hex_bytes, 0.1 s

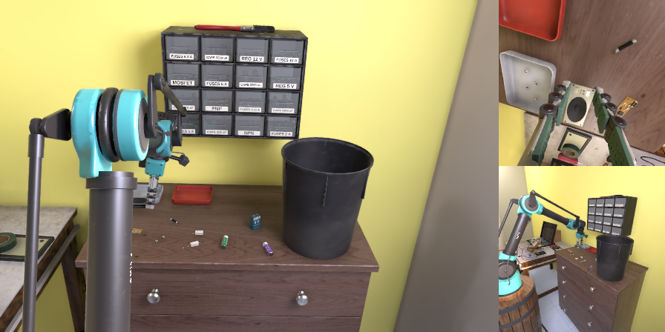R -277 621 1078, -20 97 12, 7 13 -99, 36. Camera 680, 2 42 91, 100 -4 0

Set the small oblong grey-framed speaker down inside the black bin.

8798246F583B8087FEFFF
